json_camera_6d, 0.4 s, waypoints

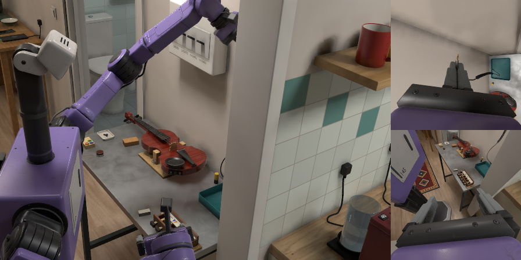R -79 252 1081, -17 6 98, 95 -23 18, 94. L 176 -250 1413, 71 63 32, -69 72 12, 7. Base. Camera 1123, 5 -87 -49
{"right": {"position": [-0.079, 0.252, 1.081], "rotation": [-0.242, -0.970, 0.017, 0.955, -0.234, 0.184], "gripper": 0.094}, "left": {"position": [0.176, -0.250, 1.413], "rotation": [0.157, 0.301, -0.941, -0.686, 0.718, 0.115], "gripper": 0.007}, "base": [0.000, 0.000, 0.000]}

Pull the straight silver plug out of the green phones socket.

{"right": {"position": [-0.079, 0.252, 1.081], "rotation": [-0.241, -0.970, 0.017, 0.955, -0.234, 0.184], "gripper": 0.094}, "left": {"position": [0.176, -0.250, 1.413], "rotation": [0.159, 0.302, -0.940, -0.685, 0.719, 0.115], "gripper": 0.000}, "base": [0.000, 0.000, 0.000]}
